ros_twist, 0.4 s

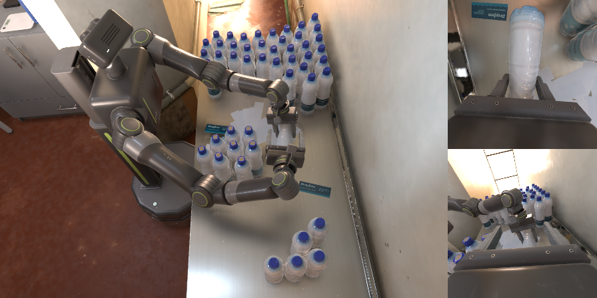R 651 -284 277, 11 97 -22, 99 -13 -10, 90. L 671 -161 91, 15 -26 -95, -95 23 -21, 55. Camera 572 -850 1151, -12 51 -85, 99 0 -14

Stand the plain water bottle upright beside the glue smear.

right_twist: {linear: {x: -0.018, y: -0.005, z: 0.028}, angular: {x: 0.06, y: 0.11, z: 0.04}}
right_gripper: {position: 0.090}
left_twist: {linear: {x: 0.045, y: 0.029, z: 0.181}, angular: {x: -0.02, y: -0.30, z: -0.60}}
left_gripper: {position: 0.046}
